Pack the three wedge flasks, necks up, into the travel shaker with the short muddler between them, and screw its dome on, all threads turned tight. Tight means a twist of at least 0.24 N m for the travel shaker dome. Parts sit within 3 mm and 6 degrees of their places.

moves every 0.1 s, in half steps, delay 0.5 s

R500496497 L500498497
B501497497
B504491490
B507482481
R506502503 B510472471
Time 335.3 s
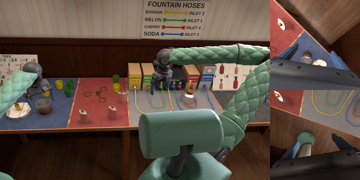C538 R545676472500600500581500559110e667601441 L378693456500600500419500441110e355655332

B513463462
B515457456
B517451448
B518447444
B518446443
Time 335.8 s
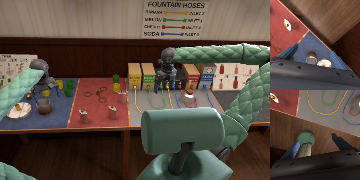C538 R558675477501600500584499555110e679601440 L390694471501600500416501445110e362655350

B519445442
B518448445
B517450447
B515457455
L493496493 B513462460
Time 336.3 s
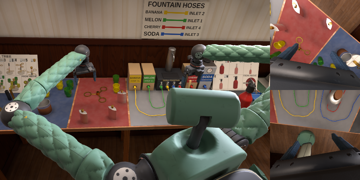C538 R608676494500600500593500538110e719601433 L442693520500600500407500463110e389655406

B510471470
B508480479
B504490488
hold
hold
